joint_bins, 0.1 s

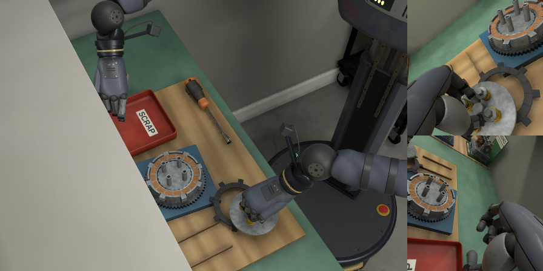R joints 23 60 -22 83 92 -58 -46, 547 -407 159, 8 8 -99, 74 66 11, 20, tips 17 23 106, 17 71 107, 6 43 74, -10 40 66, -21 39 59. L joints 54 22 -86 91 30 -51 55, 516 -36 66, -4 -11 -99, -88 48 -2, 7, tips 15 -31 124, 15 -61 125, 7 -45 63, -10 -43 56, -22 -42 51. Torso joints 858. Base. Camera 999 203 1117, -44 -36 -82, -63 78 0

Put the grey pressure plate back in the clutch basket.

128 128 128 128 128 128 128 53 128 128 128 128 128 128 128 128 128 128 128 128 128 128 128 129 128 128 128 129 126 128 0 128 128 128 128 128 128 128 128 128 128 128 128 128 128 128 128 128 128 128
